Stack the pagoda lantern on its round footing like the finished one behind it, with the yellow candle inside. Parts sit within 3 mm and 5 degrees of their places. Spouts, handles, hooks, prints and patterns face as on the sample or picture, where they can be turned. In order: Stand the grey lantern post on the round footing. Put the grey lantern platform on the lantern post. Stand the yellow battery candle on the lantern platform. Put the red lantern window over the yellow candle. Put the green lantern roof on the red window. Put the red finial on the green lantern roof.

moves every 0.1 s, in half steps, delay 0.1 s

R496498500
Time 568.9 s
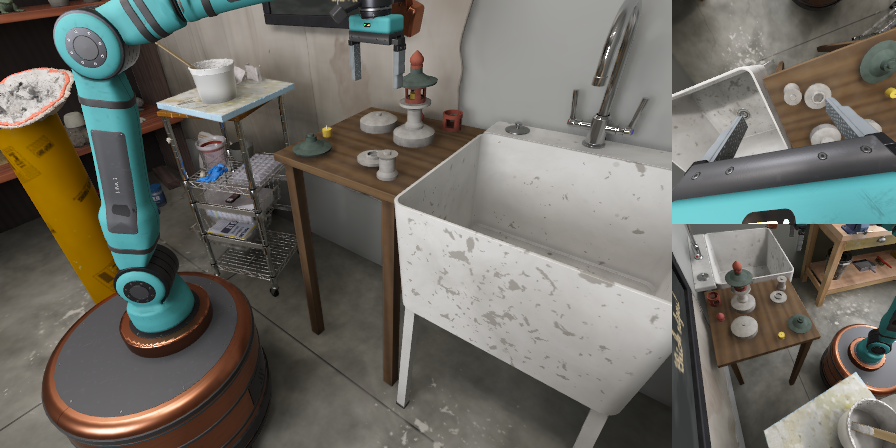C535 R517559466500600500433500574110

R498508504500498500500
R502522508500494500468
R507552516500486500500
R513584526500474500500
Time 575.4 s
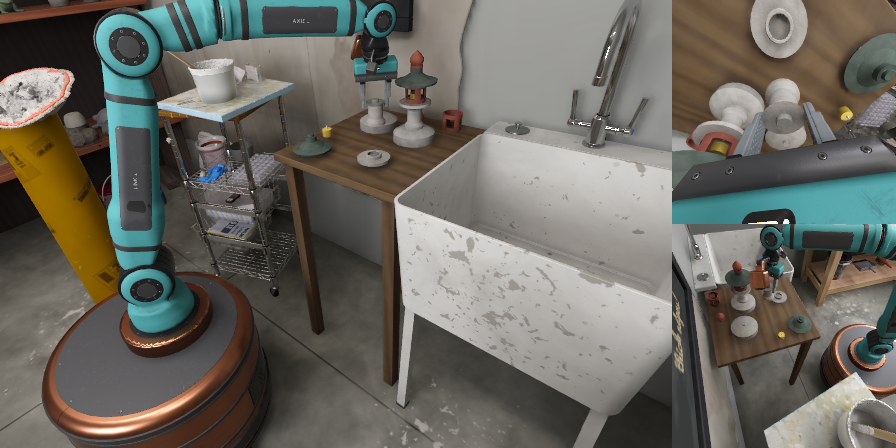C535 R520590528499599517400500497053

R503506644
R513512642
R525518635
R532524623
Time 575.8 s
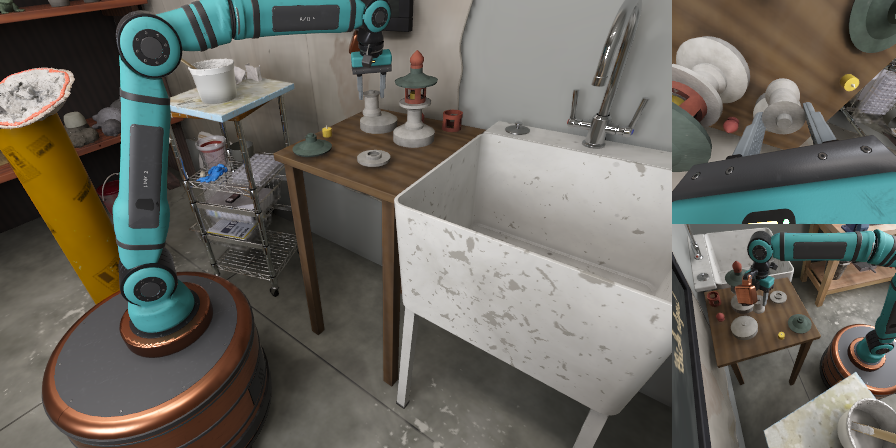C535 R520591548499599517400500497053

R533522595
R530518565
R519510535
hold
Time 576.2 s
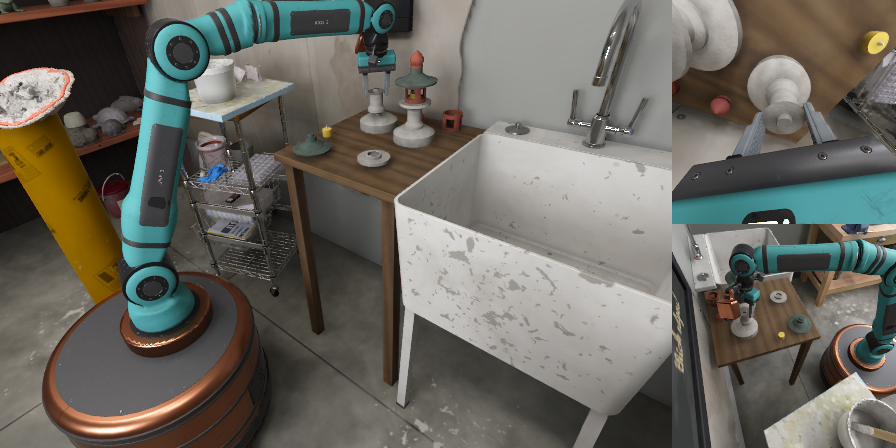C535 R526595566499599517400500497053

hold
hold
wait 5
R498498498
R498504498
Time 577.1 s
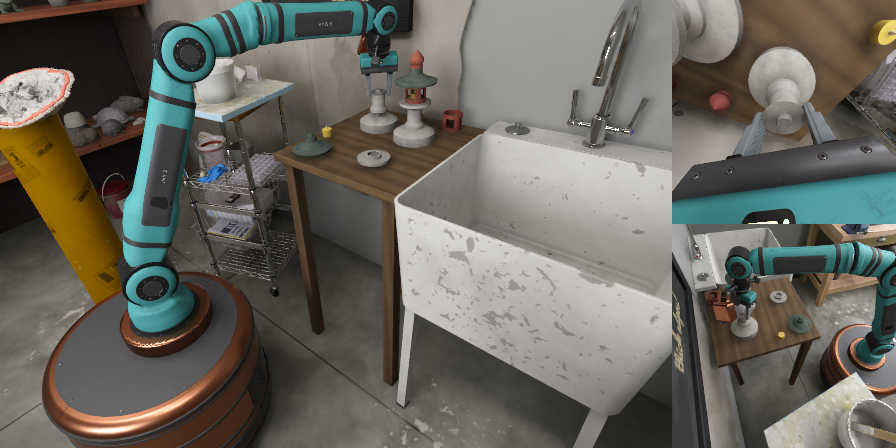C535 R527596567499598517400500497053

R498508498
R498512498
R498514500
R498512500
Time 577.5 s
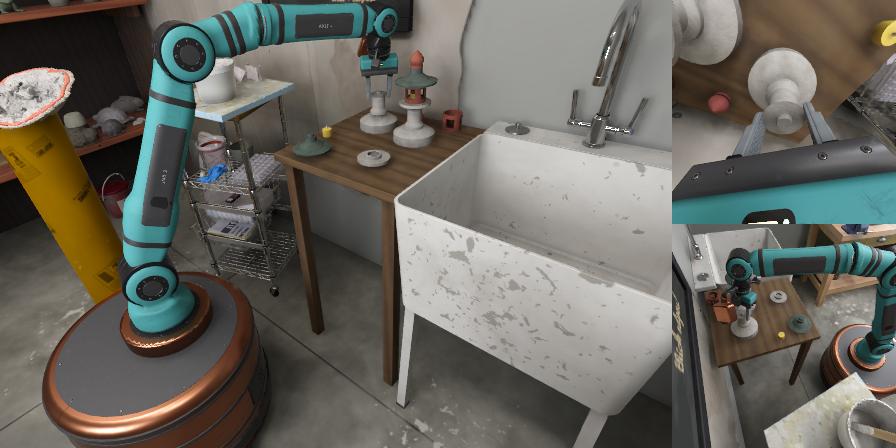C535 R527598567499598517400500497053

R496508500
R496504500
hold
hold
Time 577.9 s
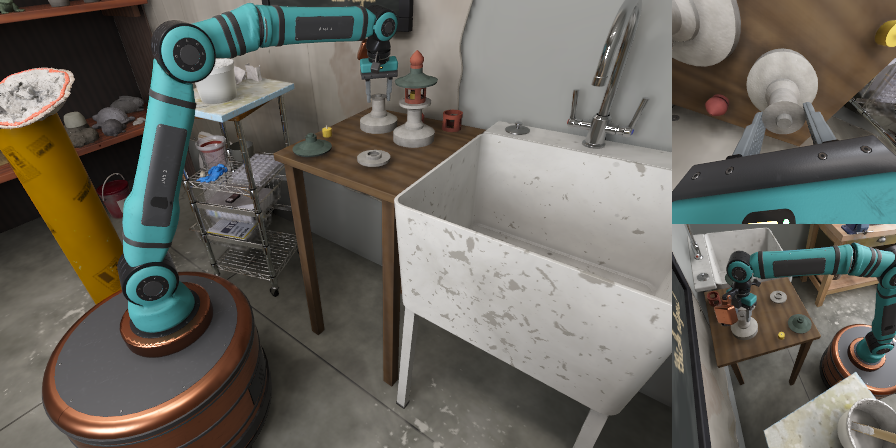C535 R527600567499598517400500497053

hold
R498500500500500500522
hold
hold
hold
